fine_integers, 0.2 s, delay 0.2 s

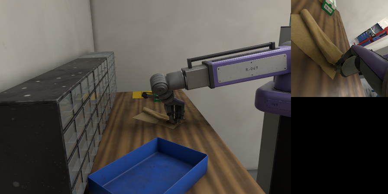R 301 -410 28, -6 10 -99, -98 -19 4, 0, tips 15 40 123, 22 51 120, 5 50 124, -12 48 120, -28 50 106. Camera 1093 163 423, -70 -66 -28, -68 73 -3
30137,-40958,2766,-23882,19753,1728,0,1465,4007,12323,2172,5087,11994,488,4951,12399,-1247,4760,11964,-2773,4969,10592

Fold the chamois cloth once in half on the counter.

30739,-40663,2678,-23613,20094,1381,24,1725,5951,11454,2029,4131,11606,445,4387,12123,-1246,4803,11962,-2758,4956,10587
